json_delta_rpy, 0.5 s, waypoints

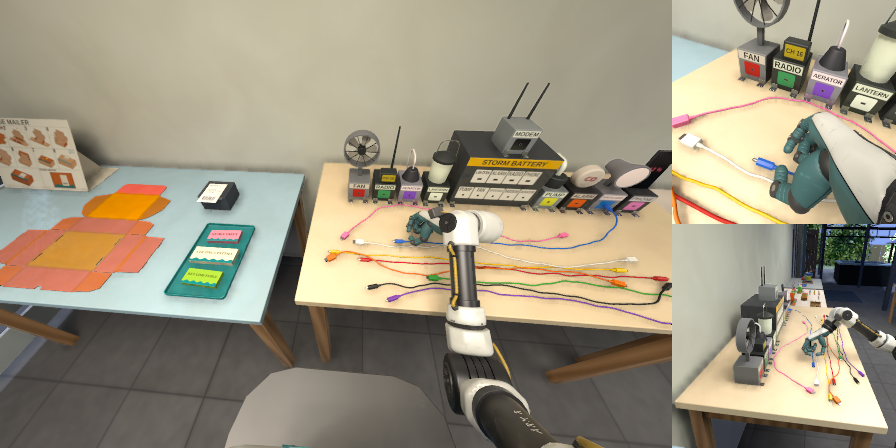R 562 -187 33, -2 47 -88, 100 4 0, 8, tips 18 30 106, 18 64 108, 6 43 74, -10 40 66, -21 39 59. Base. Camera 95 2 582, 67 6 -74, 8 -100 -1

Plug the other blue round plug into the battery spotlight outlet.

{"arm": {"position": {"x": -1.9, "y": 19.3, "z": -36.5}, "rotation": {"roll": -0.1, "pitch": 0.0, "yaw": 0.0}, "thumb": {"thumb_x": 0.6, "thumb_y": 0.4, "thumb_z": 0.1}, "index": {"index_x": -0.4, "index_y": -0.3, "index_z": -0.2}, "middle": {"middle_x": -0.1, "middle_y": -0.4, "middle_z": -0.2}, "ring": {"ring_x": -0.1, "ring_y": 0.0, "ring_z": 0.0}, "little": {"little_x": 0.0, "little_y": -0.5, "little_z": -0.2}}, "base": {"forward": 0.1, "left": -0.2, "turn_left": 0.0}}
